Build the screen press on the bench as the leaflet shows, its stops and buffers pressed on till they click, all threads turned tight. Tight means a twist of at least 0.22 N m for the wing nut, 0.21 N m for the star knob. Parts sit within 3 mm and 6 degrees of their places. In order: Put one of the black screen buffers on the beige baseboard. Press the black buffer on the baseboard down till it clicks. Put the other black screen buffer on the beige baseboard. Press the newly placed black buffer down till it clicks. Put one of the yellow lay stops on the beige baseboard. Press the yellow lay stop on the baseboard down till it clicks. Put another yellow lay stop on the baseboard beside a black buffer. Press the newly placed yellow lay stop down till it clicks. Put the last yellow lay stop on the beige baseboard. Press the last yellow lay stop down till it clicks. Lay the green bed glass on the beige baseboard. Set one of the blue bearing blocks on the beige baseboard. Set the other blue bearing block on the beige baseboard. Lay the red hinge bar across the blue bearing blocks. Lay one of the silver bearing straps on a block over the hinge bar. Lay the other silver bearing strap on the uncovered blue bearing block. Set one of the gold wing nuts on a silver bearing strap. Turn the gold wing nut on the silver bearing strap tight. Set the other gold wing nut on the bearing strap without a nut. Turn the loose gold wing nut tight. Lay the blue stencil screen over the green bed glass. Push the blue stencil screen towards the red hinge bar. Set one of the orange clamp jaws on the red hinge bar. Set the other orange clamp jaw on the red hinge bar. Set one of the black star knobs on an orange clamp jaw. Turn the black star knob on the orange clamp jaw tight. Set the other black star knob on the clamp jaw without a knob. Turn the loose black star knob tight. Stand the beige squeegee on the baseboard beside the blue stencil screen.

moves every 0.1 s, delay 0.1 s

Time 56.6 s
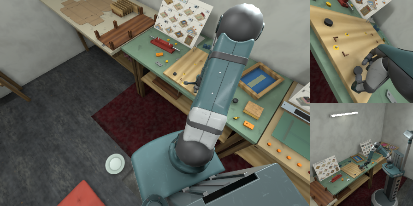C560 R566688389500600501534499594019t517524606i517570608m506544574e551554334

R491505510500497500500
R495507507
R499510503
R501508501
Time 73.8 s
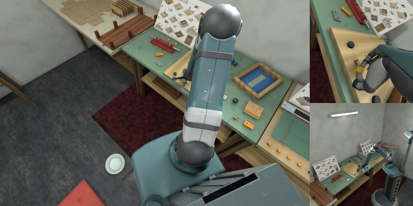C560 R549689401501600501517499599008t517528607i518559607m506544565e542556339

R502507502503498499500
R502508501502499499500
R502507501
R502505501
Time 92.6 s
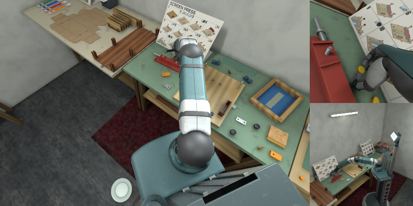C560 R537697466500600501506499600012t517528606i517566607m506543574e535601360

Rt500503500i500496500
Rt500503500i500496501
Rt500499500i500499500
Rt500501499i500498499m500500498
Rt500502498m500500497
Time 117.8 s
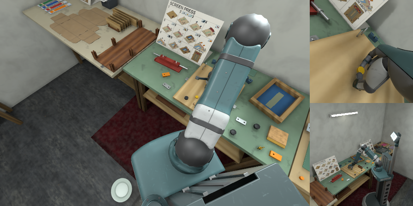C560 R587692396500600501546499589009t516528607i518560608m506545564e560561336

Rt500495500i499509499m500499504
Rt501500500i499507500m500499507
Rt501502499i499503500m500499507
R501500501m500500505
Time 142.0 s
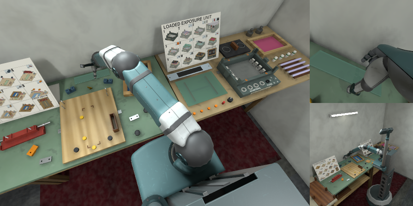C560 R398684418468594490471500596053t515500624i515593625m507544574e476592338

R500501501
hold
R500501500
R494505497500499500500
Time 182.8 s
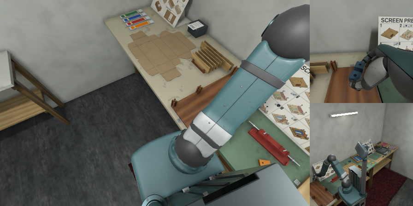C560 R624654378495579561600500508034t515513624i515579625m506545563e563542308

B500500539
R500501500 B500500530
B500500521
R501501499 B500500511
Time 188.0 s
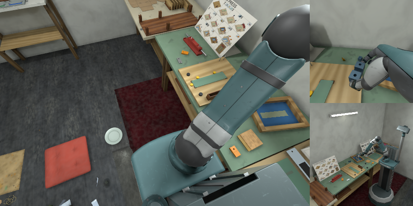C560 R625654378495579561600500507034t515513624i515579625m506545563e563543309

hold
hold
hold
hold
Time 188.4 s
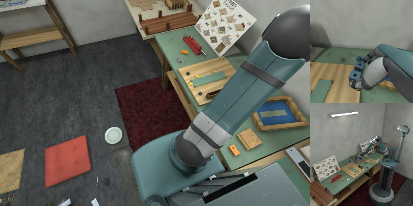C560 R625655378495579561600500507034t515513624i515579625m506545563e564543308

hold
hold
R500501511500498500500
R500502523500497500500
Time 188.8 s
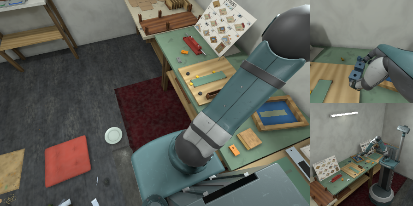C560 R625655378495579561600500507034t515513624i515579625m506545563e564543308

R499506537501495500500
R499511546501494500500
R499513552501494500500
R499513553501494500500
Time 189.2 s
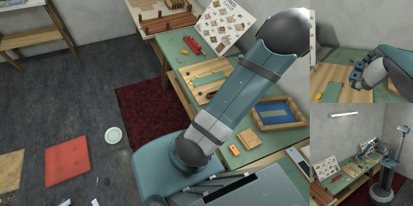C560 R625657394491579561599500515034t515513624i515579625m506545563e566547315

R498513552501494500500
R498514552501495500500
R499515552501495500500
R499515552501495500500
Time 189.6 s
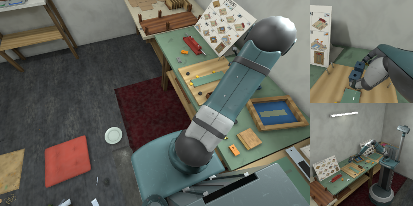C560 R624663416485578561597501523034t515513624i515579625m506545563e569557327

R499515552501496500500
R499516551501496500500
R499516549501496500500
R499516546502497500500
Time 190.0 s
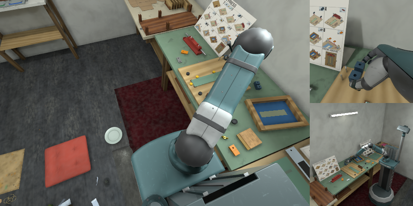C560 R623669438481578560596501530034t515513624i515579625m506545563e570571338

R499514536502498500500
R500512524501498500500
R501507512
hold
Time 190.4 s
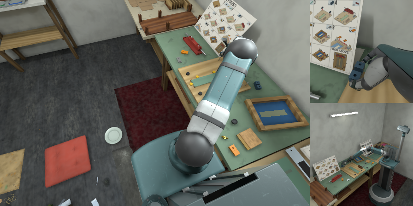C560 R623674451479577560595501533034t515513624i515579625m506545563e571585345

hold
hold
R500503501
R501506501500500499500
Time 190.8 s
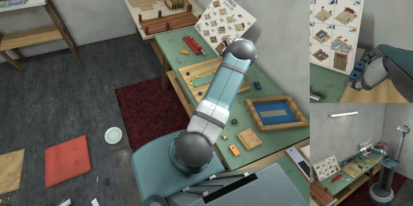C560 R623675451479577560595501533034t515513624i515579625m506545563e571587346

R501508501
R500507500
R500505500500500500500
R500502500
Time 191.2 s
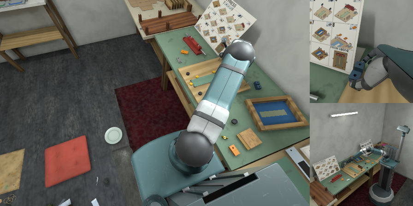C560 R623677452479577560594500533034t515513624i515579625m506545563e571589346

hold
hold
R500506500
R500511500
R500514500
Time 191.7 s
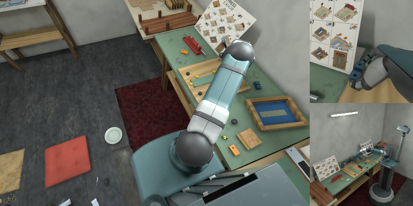C560 R623678452479577560594500533034t515513624i515579625m506545563e572589346

R500514500
R500513500
R500512500
R500511499
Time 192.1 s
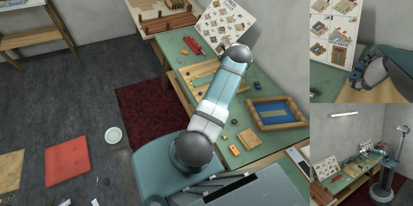C560 R623683452479577560594500533034t515513624i515579625m506545563e572593347

R500508500
R500505500
hold
hold
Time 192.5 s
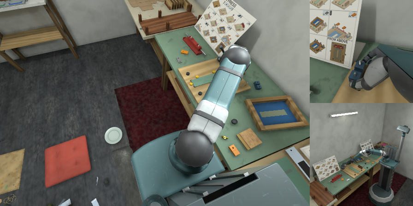C560 R623687452479577560594500533034t515513624i515579625m506545563e572596348

hold
Rt500506500i500494500
Rt500501500i500499500
Rt500498500i500502500
Rt500496500i500504500
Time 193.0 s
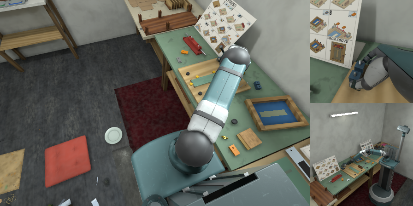C560 R623687452479577560594500533035t515512624i515580626m506545563e572596348

Rt500494500i500506500m500499503
Rm500499507
Rt500498500m500498507
Rm500499507
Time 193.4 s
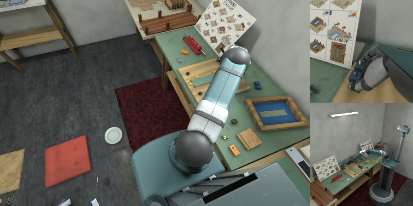C560 R623686452479577560594500533043t515507624i515586625m506544567e572596348

R501498497m500500505
R502493492500501500500
R503489489m500501502
R504488488500501500500
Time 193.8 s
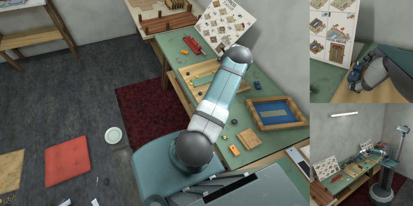C560 R624684450479577560595500532043t515507624i515586625m506543573e572594347

R503491491500501500500
hold
R500500499
hold
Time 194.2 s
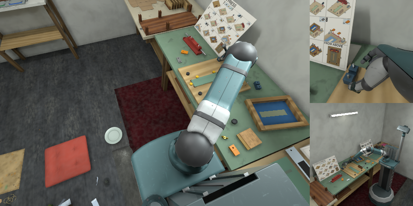C560 R625681447480577561595500531043t515507624i515586625m506544574e573588345

hold
R500490500
R500478500
R500468500
R500465500
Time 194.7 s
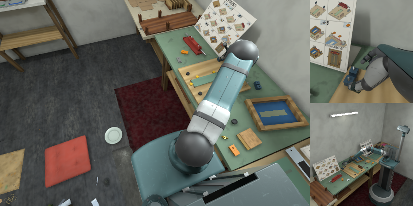C560 R625677447480577561595500531043t515507624i515586625m506544574e572585344

R500469501
R500478500
R500489500
hold
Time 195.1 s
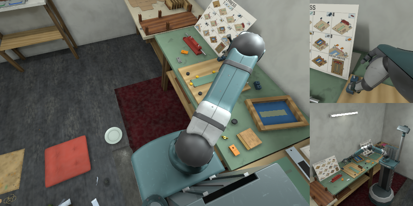C560 R625664447480577561595500531043t515507624i515586625m506544574e570577341

hold
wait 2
B500500499
B500500490
B500500475
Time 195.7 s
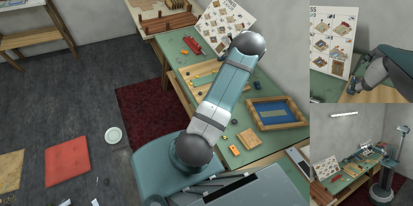C560 R625663447480577560595500531043t515507624i515586625m506544574e570577341

B500500464
R501501500 B500500467
R500501500 B500500482
R498501500
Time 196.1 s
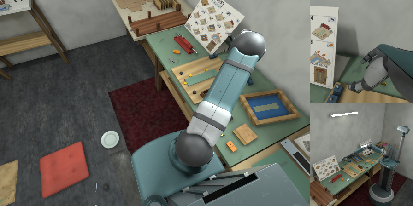C560 R625663447480577560595500531043t515507624i515586625m506544574e570577341

hold
R500501500
hold
hold
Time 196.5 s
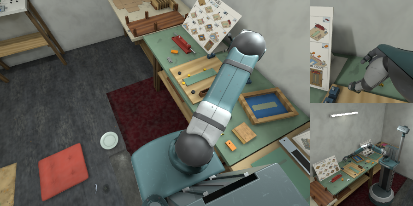C560 R625663447480577560595500531043t515507624i515586625m506544574e570577341

hold
B495500500
B483500500
B468500500
B460500501
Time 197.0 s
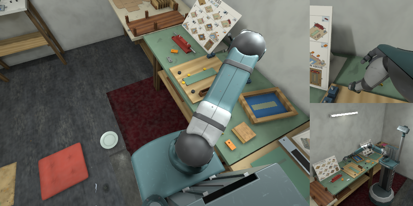C560 R625664446480577560595500531043t515507624i515586625m506544574e571577340

B463500501
B476500501
B491500505
B500500516
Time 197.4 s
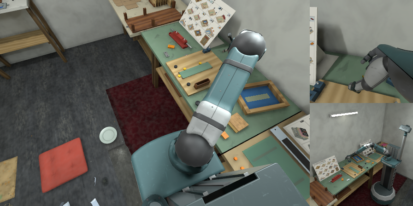C560 R625663447480577561595500531043t515507624i515586625m506544574e570577342

B501500528
R499501500 B500500530
R500500499 B500500518
R501501499
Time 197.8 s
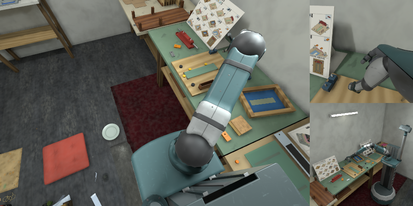C560 R625663447480577560595500531043t515507624i515586625m506544574e570577341

hold
R500501500
hold
hold
